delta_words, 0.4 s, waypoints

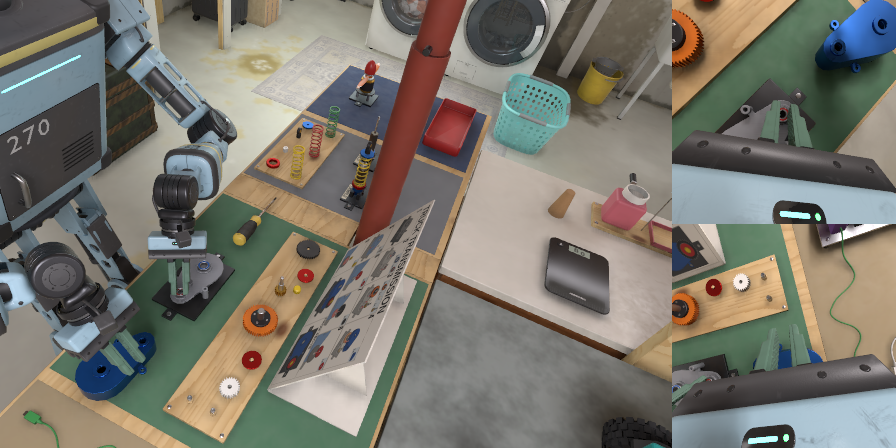R -225 766 366, 45 86 -22, -45 0 -89, 16. L -197 834 570, 9 85 -52, -99 1 -15, 12. Base. Camera 884, 12 71 69, 99 -16 0

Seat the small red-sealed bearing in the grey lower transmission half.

R right 40 down 10 away 2 ccw 2 open 36 L right 13 up 22 away 16 tipaway 1 ccw 4 tipleft 1 open 1 B500500500
